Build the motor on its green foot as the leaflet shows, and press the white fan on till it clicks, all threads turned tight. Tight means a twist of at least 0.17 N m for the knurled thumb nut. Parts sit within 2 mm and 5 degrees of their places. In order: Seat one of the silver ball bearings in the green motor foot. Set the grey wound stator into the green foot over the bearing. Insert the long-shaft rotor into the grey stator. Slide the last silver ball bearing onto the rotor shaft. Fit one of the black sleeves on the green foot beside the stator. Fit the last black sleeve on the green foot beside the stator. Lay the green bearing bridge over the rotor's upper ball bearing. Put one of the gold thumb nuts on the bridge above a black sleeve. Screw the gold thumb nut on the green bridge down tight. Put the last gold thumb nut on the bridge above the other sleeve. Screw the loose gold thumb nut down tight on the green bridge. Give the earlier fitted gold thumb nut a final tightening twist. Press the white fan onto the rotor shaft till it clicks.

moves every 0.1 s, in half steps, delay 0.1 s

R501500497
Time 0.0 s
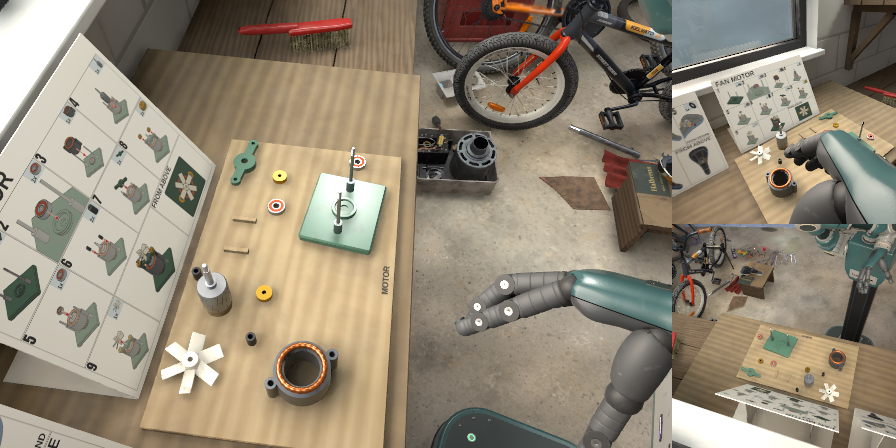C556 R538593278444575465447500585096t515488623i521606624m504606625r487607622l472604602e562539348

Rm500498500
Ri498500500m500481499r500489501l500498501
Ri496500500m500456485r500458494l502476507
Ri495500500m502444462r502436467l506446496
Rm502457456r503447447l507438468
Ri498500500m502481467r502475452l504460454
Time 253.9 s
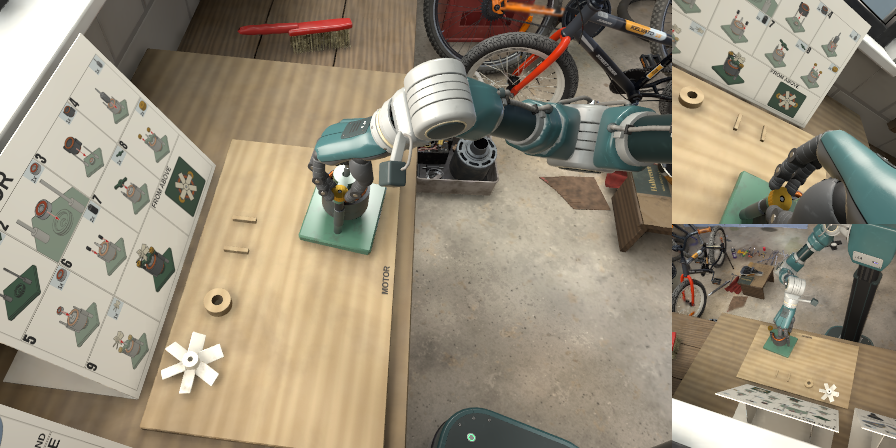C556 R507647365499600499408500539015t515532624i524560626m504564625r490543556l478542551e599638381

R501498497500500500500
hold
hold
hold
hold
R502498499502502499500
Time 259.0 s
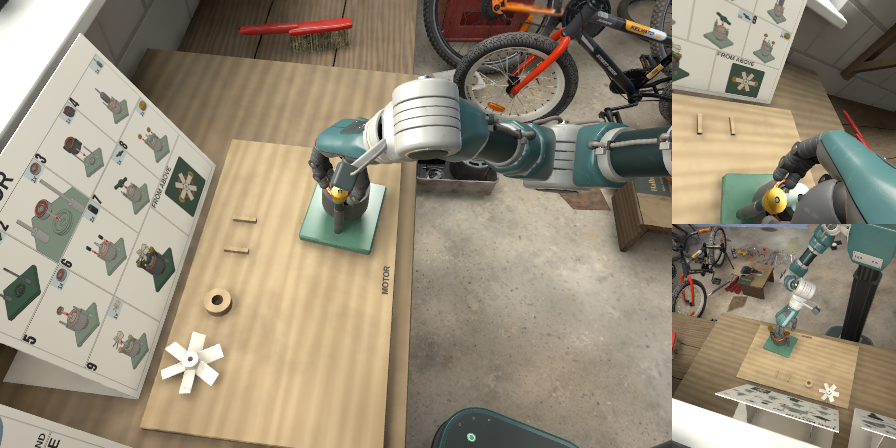C556 R507644365500600500431500573034t516522624i524571625m506572625r490540566l479539560e588641374

R504480500500470500500
R503488501500466500500
R504494498500464500500
R502494499500464500500
R503494501500464500500
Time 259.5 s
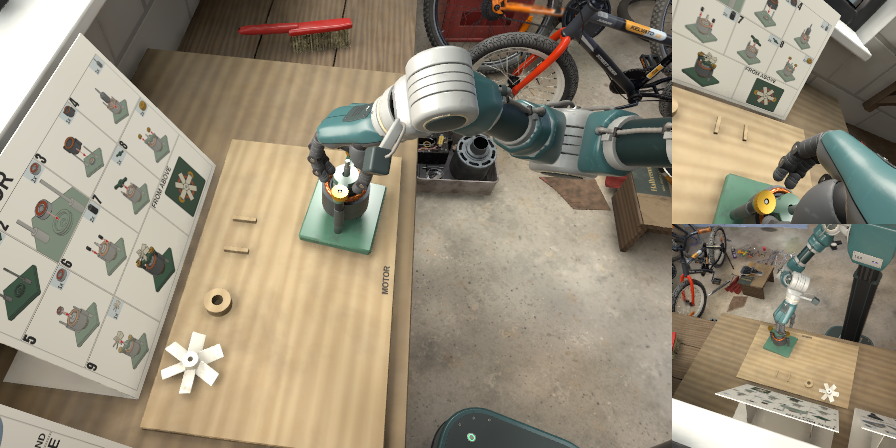C556 R508640365500600500414500551034t516522624i524571625m506572625r490540566l479539560e592638379

R503496501500464500500
R503500501498464501500
R504506498499462503500
R504512498501462502500
R503520497500464500500
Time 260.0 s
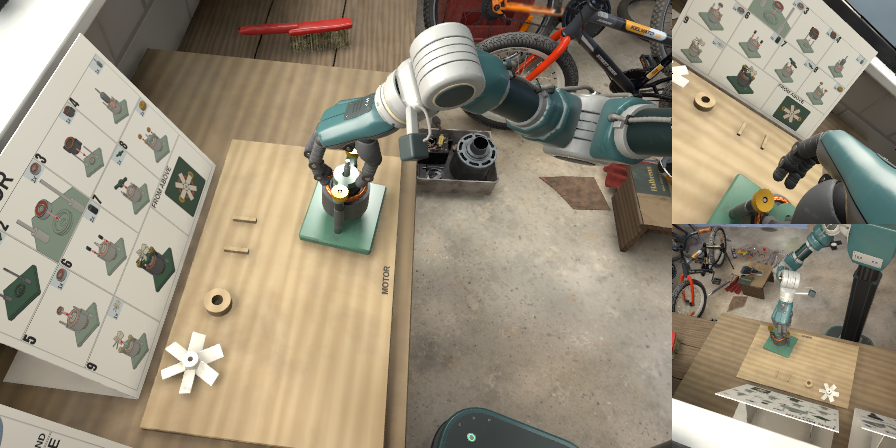C556 R508640366500600500402500520034t516522624i524571625m506572625r490540566l479539560e598636383

R499524498500466500500
R499526498498466501500
R501520497498470501500
R501514497501478502500
R501508497501488502500
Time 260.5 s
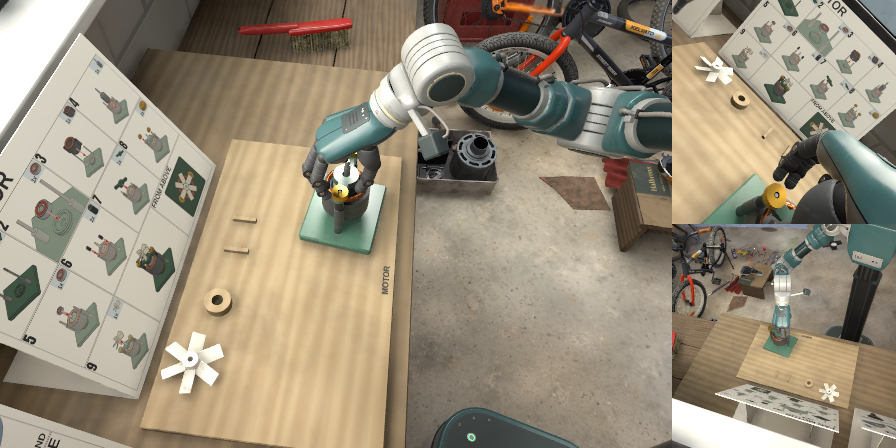C556 R508646366500600500400500491034t516522624i524571625m506572625r490540566l479539560e603634386

R503502497500496500500
hold
R501498497
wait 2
R500500496
hold
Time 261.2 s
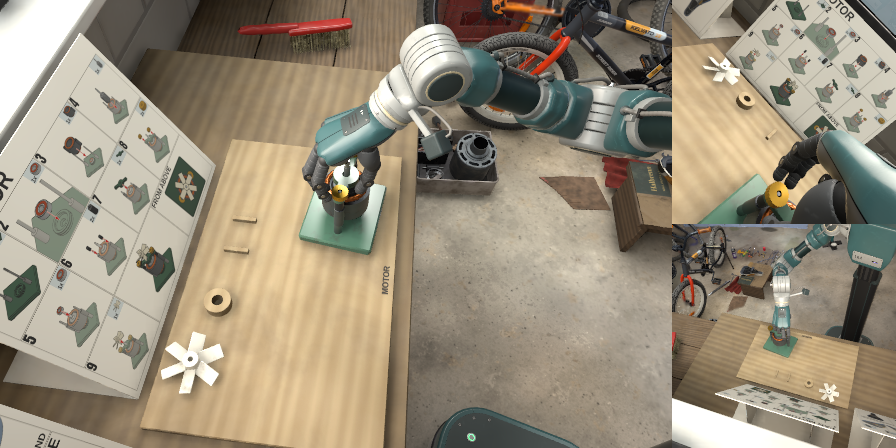C556 R508647366500600500401500488034t516522624i524571625m506572625r490540566l479539560e604634386

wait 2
R498500494t499504500i500496500m500495500
R495500493i500495500
Rt500504500i500495500m500494500
Rt500504500i500495500m500494500
R501498497t500504500i500495500m500494500
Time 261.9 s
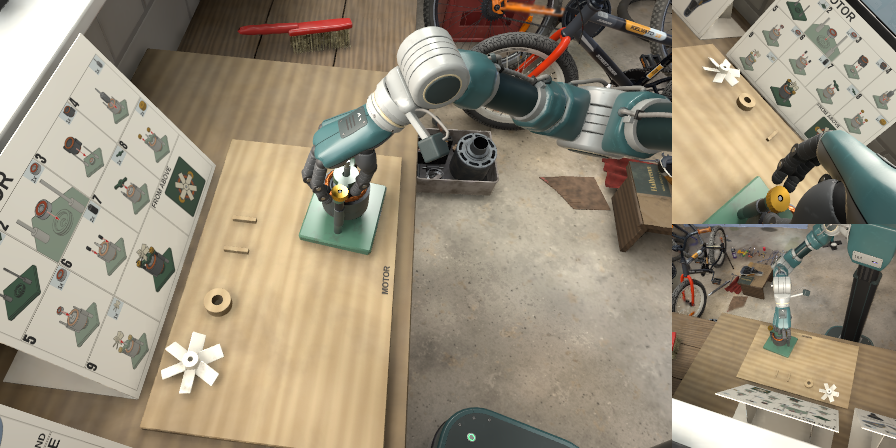C556 R507647365500600500401500488026t515526624i524567625m506567626r490540566l479539560e603634386

Rt500504500i500495500m500494500
R501498497500504500500t500504500i500495500m500500499
R503500497500508500500t500505499i499497499m500496498
R503500497500514500500t501515495i498493497m499491496r500500498l500500498
R501498497500518500500t502520493i498491496m499488495r500500497l501500497
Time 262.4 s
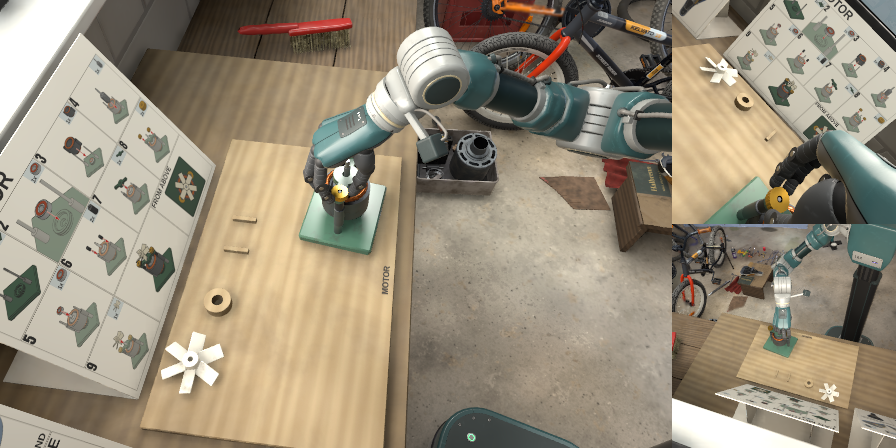C556 R507647365500600500400500490019t515529625i524562626m507564626r490540566l479539560e603635386

R501498497500518500500t502518494i498490497
R501498497502518499500t503518494m500488495r500500497l501501497
R501498497502518499500t504520493i498490497r500500497
R502498499500516500500t505522492i498488496m499486494l500500498
R502498499500514500500t506525491i498487496m499485494r500500497l500500498
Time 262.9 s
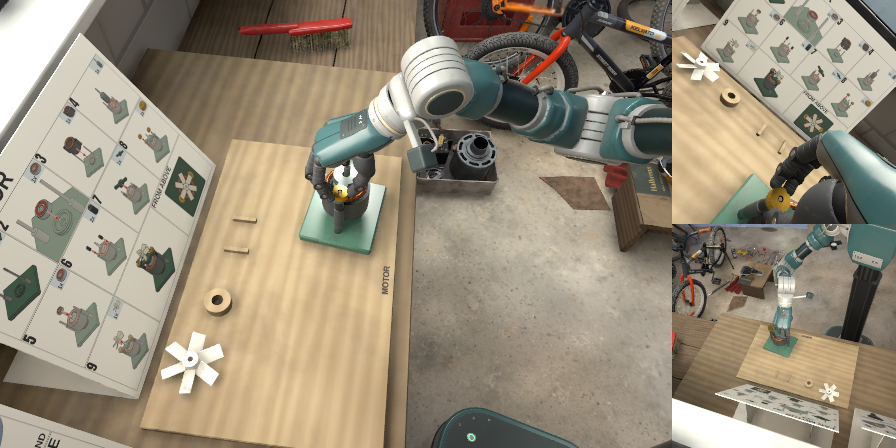C556 R507647365500600500400500506017t513531624i524561625m507563625r491540561l479540556e602636384

R502498499500512500500t506526490i498487495m499484493l500500498
R501498497502510499500r500501497l500501498
R502498499502510499500t507527490l500501498
R502498499500508500500
Rt508527489r499501499l500501498
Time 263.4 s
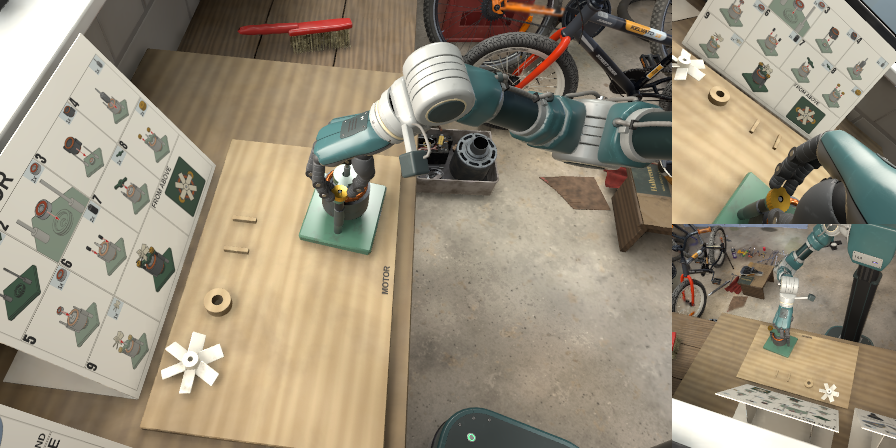C556 R507647365500600500401500516016t512531624i524560625m507563626r491541558l479541553e601637383

R502498499500504500500
hold
R502498499502504499500t509527489r500501499
R502498499502504499500
R502498499500504500500
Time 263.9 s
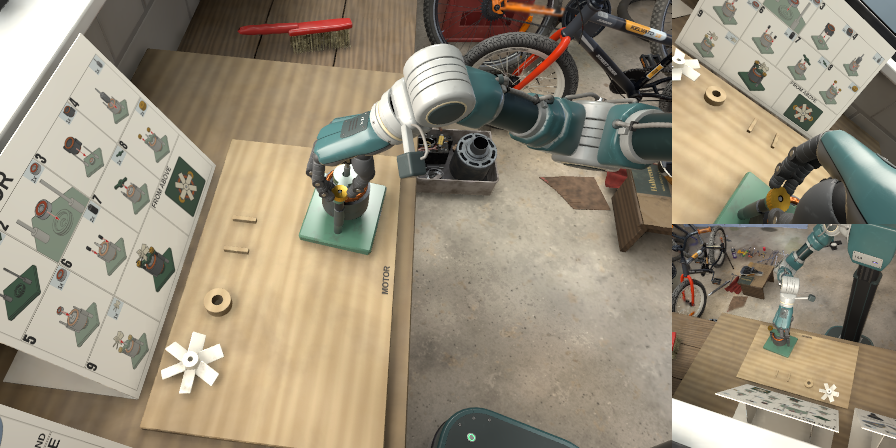C556 R507647365500600500402500519016t512531624i525560625m507563626r490542557l478542551e601638382

R502498499500504500500
R502498499500504500500t510527489i497487495r500501500
R501498497500504500500
R502498499500506500500
hold
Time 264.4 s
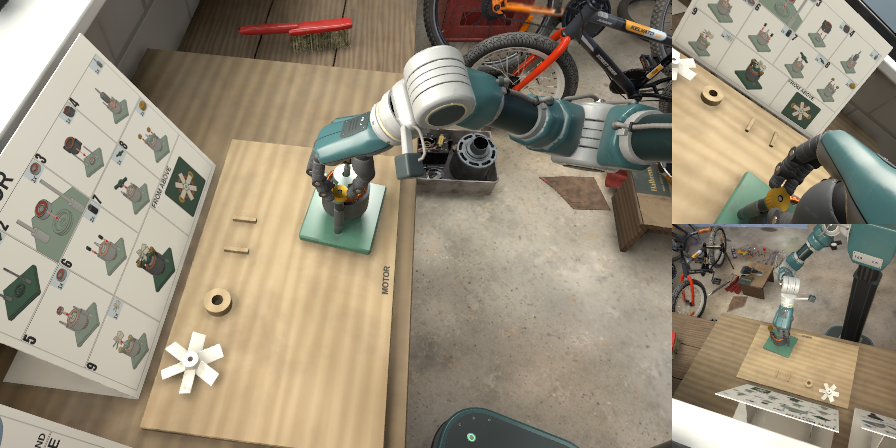C556 R507647365500600500402500521016t513531624i525561625m507563626r490543556l478542551e601638382

R501498497502504499500
R501498497502504499500
R501498497500504500500
R501498497500504500500
R502498499500504500500t510527489
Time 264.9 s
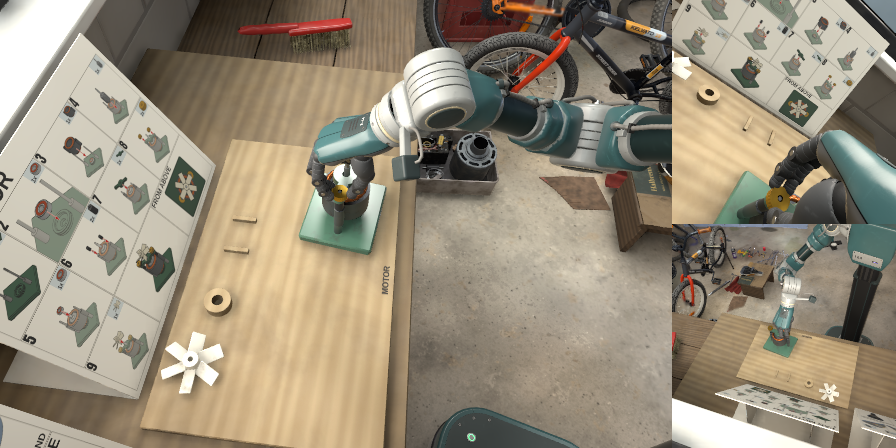C556 R507647365500600500403500524016t513531624i525561625m507563626r490543556l478542551e600638381

R502498499500504500500
R501498497500504500500
R501498497500506500500
hold
R501498497500504500500
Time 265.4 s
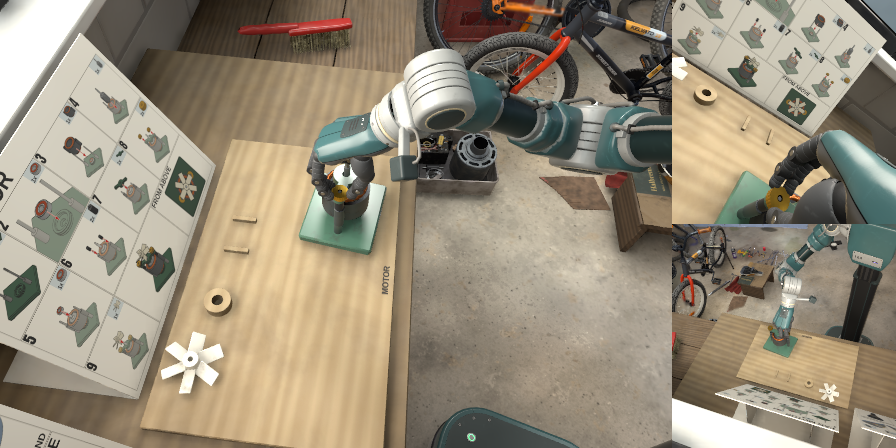C556 R507647365500600500404500527016t514531624i525561625m507563626r490543556l478542551e600639381

R501498497502504499500
R501498497502504499500
R501498497500500500500t511527489i496486495
hold
hold
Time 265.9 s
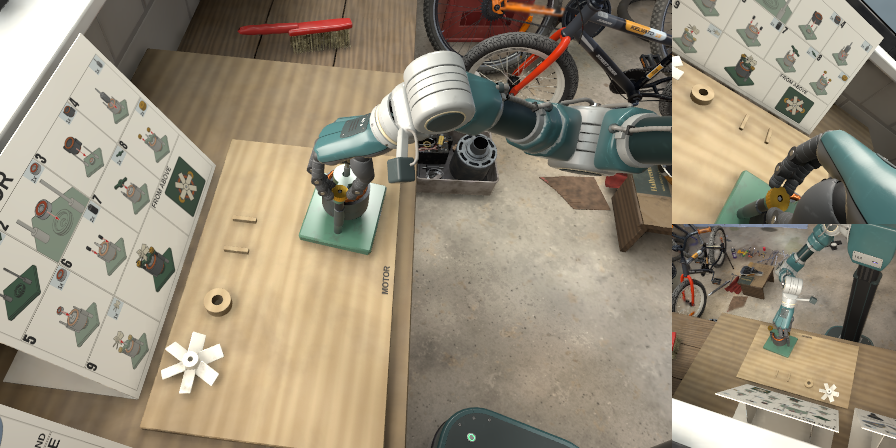C556 R507647365500600500404500528016t514531624i525561625m507563626r490543556l478542551e600639381

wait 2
Rt508521492i498489496m499488495
Rt503507498i499496499m500496499
Rt500499500i500501500m500501500
Rt500499500m500501500
Rt501499500i500502500m500502500
Rt501498500i500502500m500502500
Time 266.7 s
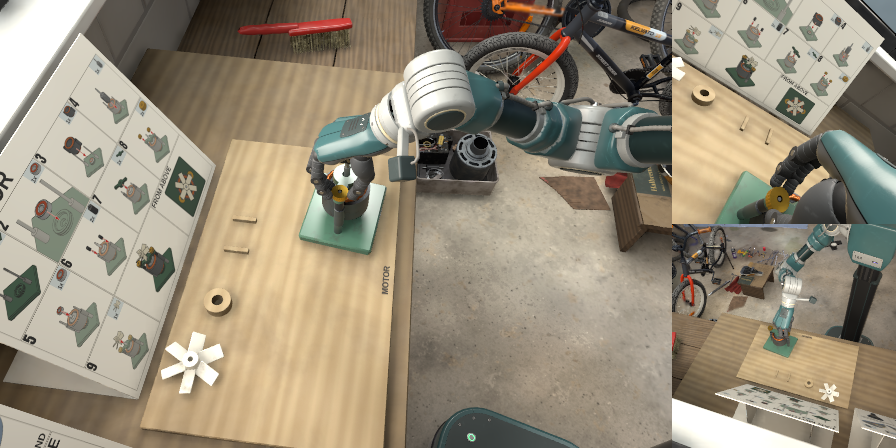C556 R507647365500600500404500528020t514529624i524563626m506564626r490543556l478542551e600639381

R501500497t501495500i500506500m500505500r500499501l500499501
Rt500493500i499509499m500507499r500498504
Rt500495500i500506500m500505499l500499504
Ri500503500r500499507l500499504
Rl501499506
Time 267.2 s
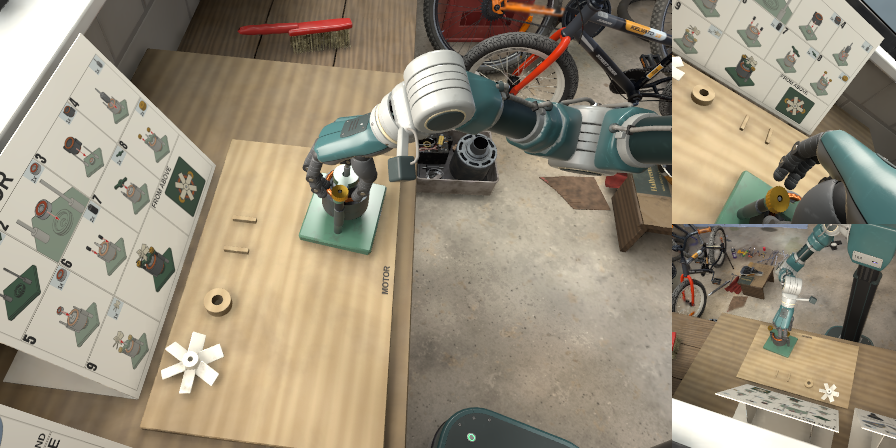C556 R507647365500600500404500528034t515522624i524572625m506571625r490541560l478540553e600639381

hold
Rr500500502l501499504
Rr500500502l500500502
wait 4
R504498498
hold
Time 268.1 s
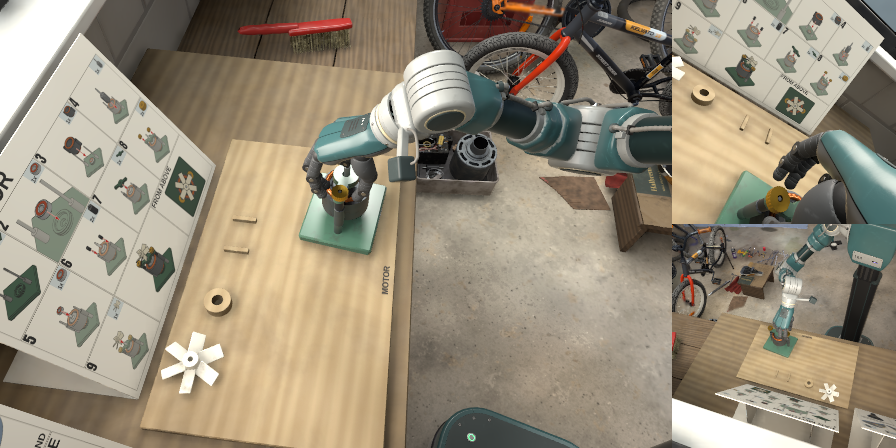C556 R507647365500600500404500528035t515522624i524572625m506571625r490541566l479539559e600639381

hold
hold
R501486497
R501472502
R508464523
